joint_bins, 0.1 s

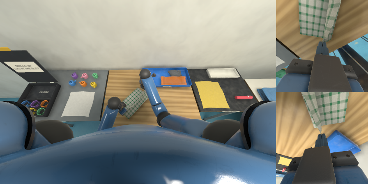R joints -22 15 96 -7 -111 -117, 495 -72 902, 5 -11 -99, 68 73 -5, 2. L joints -22 -21 134 3 -108 -20, 290 118 901, 6 -8 -100, -69 -73 2, 2. Torso joints 721. Base. Head 0 63. Camera 92 0 1627, 46 0 -89, 0 -100 0

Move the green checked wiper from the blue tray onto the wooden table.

123 143 97 124 133 134 1 148 134 115 136 127 110 0 128 128 128 128 128 128
